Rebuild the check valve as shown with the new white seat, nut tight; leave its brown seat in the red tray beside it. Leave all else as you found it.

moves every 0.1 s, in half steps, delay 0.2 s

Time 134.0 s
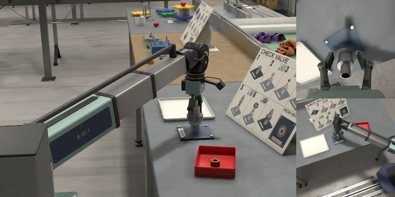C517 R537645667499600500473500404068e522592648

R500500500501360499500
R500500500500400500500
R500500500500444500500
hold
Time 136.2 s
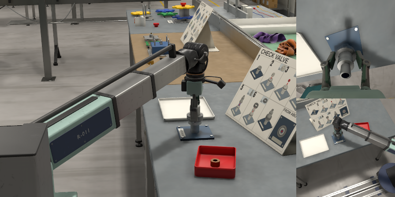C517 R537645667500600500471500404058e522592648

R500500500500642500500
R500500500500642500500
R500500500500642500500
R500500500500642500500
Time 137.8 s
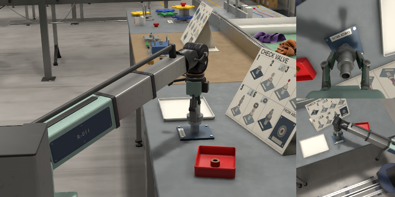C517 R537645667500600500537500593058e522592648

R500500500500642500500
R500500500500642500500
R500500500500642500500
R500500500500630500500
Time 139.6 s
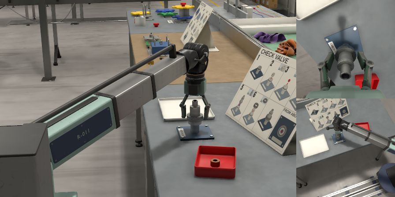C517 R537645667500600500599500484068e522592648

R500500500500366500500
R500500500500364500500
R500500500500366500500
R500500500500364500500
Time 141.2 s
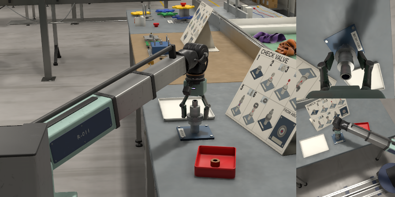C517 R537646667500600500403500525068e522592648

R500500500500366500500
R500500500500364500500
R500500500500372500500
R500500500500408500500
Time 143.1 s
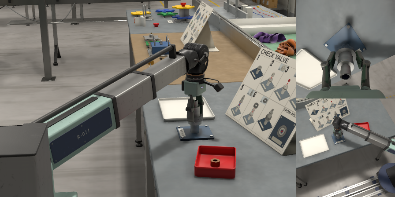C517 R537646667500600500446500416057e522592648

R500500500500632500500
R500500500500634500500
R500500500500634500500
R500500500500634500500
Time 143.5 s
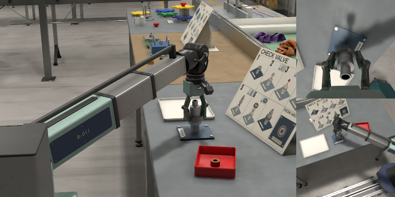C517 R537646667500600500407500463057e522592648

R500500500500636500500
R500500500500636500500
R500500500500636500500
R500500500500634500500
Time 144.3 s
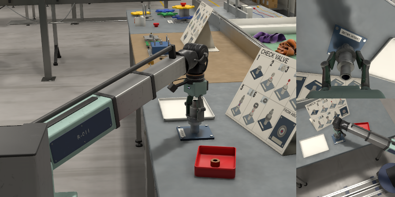C517 R537646667500600500459500591057e522593648

R500500500500636500500
R500500500500634500500
R500500500500624500500
R500500500500606500500
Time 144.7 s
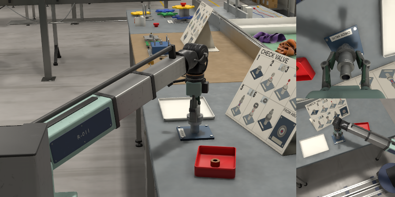C517 R537646667500600500534500594057e522593648

R500500500500588500500
R500500500500572500500
R500500500500556500500
hold
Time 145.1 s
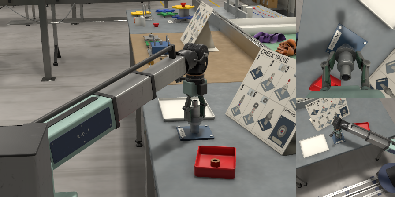C517 R537646667500600500582500557058e522593648

hold
R500500500500506500500
hold
R500500500500502500500
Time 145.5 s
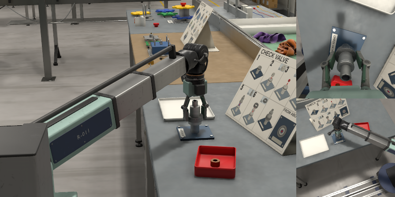C517 R537646667500600500593500536057e522593648

hold
R500500500500504500500
R500500500500516500500
R500500500500528500500
R500500500500528500500
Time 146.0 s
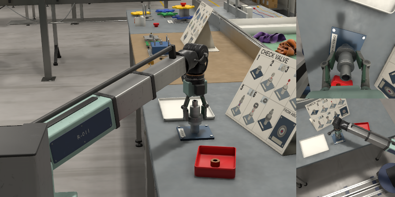C517 R537646667500600500594500535057e522593648

hold
hold
hold
hold
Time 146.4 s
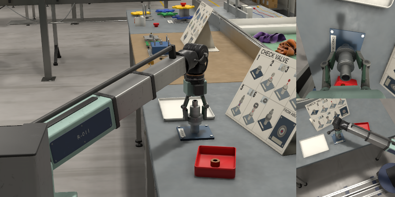C517 R537646667500600500597500524057e522593648

R500500500500504500523
hold
hold
R500500500500504500500
hold
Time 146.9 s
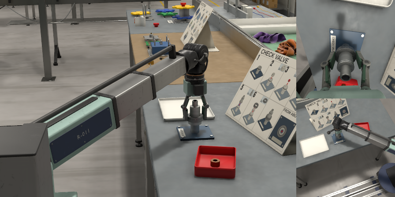C517 R537646667500600500597500523059e522593648

hold
R500498500
R500486500
R500468500
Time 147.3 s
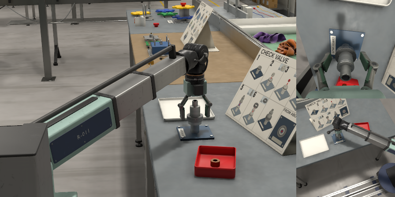C517 R537646667500600500598500521080e522593648

R500436500
R500408500
R499384499
R491378498
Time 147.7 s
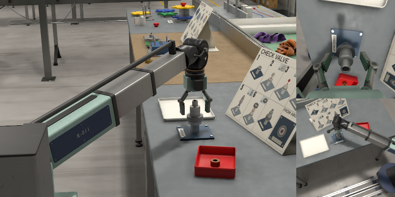C517 R537640667500600500598500521080e522589648

R463394496
R436418496
R429450495
R440474495
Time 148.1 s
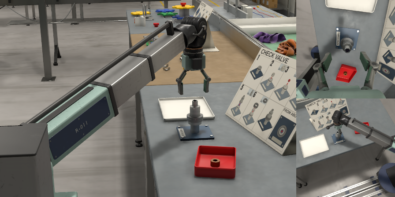C517 R534621667500600500598500521080e521572648

R464488498
R483496498
hold
hold
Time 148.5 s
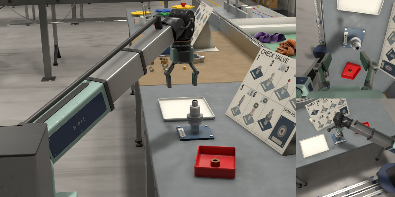C517 R525616666500600500598500521080e512567647

hold
hold
hold
hold
R500502500
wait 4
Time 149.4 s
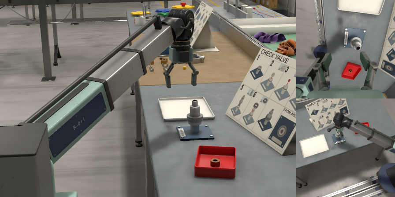C517 R525616666500600500598500521080e511567647

hold
hold
hold
hold
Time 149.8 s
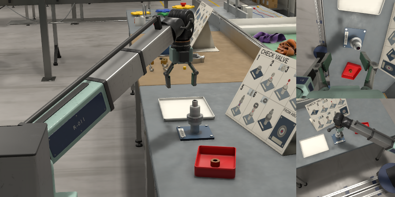C517 R525616666500600500598500521080e511567647

hold
hold
hold
hold
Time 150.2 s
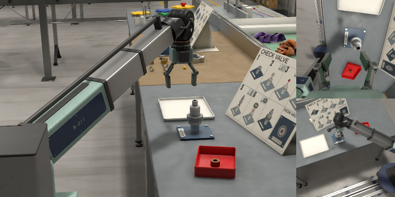C517 R525616666500600500598500521080e511567647

done
